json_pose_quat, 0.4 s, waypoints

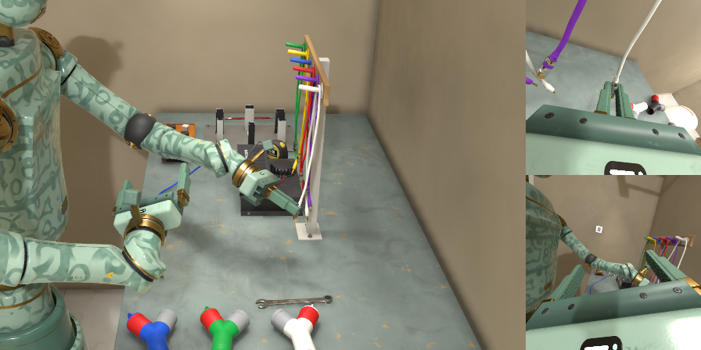R 389 -257 1136, 7 96 26, 91 -17 39, 110. L 676 -74 965, 79 -52 -34, -41 -85 33, 10. Base. Camera 506 -1424 1759, 6 88 -46, 100 -5 3
{"right": {"position": [0.389, -0.257, 1.136], "rotation": [0.411, -0.351, -0.497, -0.678], "gripper": 0.110}, "left": {"position": [0.676, -0.074, 0.965], "rotation": [0.260, 0.813, -0.091, 0.512], "gripper": 0.010}, "base": [0.000, 0.000, 0.000]}

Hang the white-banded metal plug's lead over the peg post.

{"left": {"position": [0.677, -0.074, 0.964], "gripper": 0.027}, "base": [0.000, 0.000, 0.001]}
